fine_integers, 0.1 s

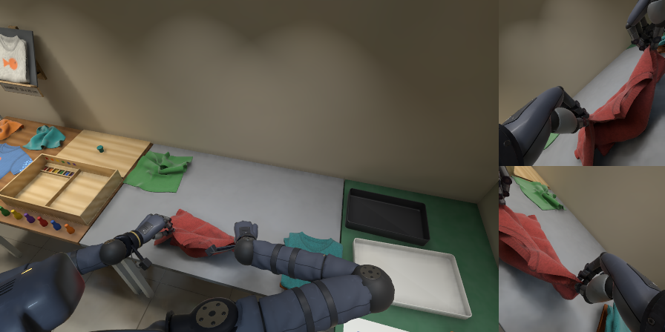R 402 -342 121, 13 -2 -99, 98 -17 14, 0, tips 16 43 123, 21 57 126, 4 53 125, -13 48 122, -28 50 109. L 511 -106 122, 31 -35 -88, -59 66 -47, 0, tips 13 -40 126, 21 -52 126, 3 -51 127, -13 -47 121, -27 -49 109. Base. Camera -93 -259 1020, 67 -16 -72, -25 -97 -2
40246,-34226,12141,23248,19517,1339,0,1623,4257,12279,2058,5658,12620,425,5302,12492,-1291,4827,12201,-2757,4978,10943,51070,-10627,12191,-10345,26981,-6749,0,1333,-4011,12558,2116,-5170,12597,341,-5124,12701,-1295,-4729,12138,-2730,-4871,10937,0,0,0

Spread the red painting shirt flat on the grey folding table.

40670,-33764,12118,23128,19668,1351,0,1720,5812,11646,1988,4197,12049,413,4870,12231,-1291,4821,12201,-2744,5023,10943,51127,-10043,12278,-10513,26890,-6722,0,1717,-6665,11499,1951,-3634,12018,456,-4225,12241,-1295,-4724,12139,-2730,-4867,10937,-3,0,-157
